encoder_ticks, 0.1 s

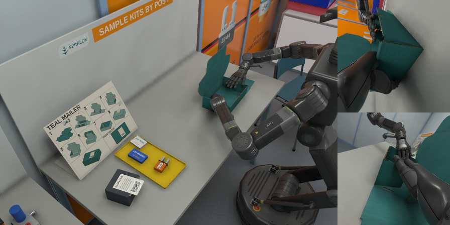R joints 58 42 -77 72 141 -62 -85, 446 -118 14, -18 48 -86, 7 88 48, 29, tips 56 104 74, 27 143 97, 4 153 102, -17 144 98, -40 123 85. L joints 41 48 -54 101 78 -40 -69, 495 134 23, 56 -11 -82, 4 99 -11, 7, tips 12 -35 124, 21 -56 123, 4 -57 125, -12 -56 121, -28 -57 109. Torso joints 327. Base. Camera -64 1311 1125, 45 -60 -66, -81 -58 -2
2708,2527,1171,2865,3658,1342,1082,29,56,104,74,27,143,97,4,153,102,-17,144,98,-40,123,85,2512,2591,1429,3201,2935,1596,1268,7,12,-35,124,21,-56,123,4,-57,125,-12,-56,121,-28,-57,109,327,0,0,2048

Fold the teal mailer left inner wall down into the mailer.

2709,2525,1169,2863,3655,1342,1083,29,56,104,75,26,144,96,4,153,102,-17,144,98,-40,122,86,2488,2588,1424,3175,2958,1627,1199,0,16,-44,122,21,-56,123,4,-56,124,-12,-54,121,-27,-56,109,326,0,0,2048
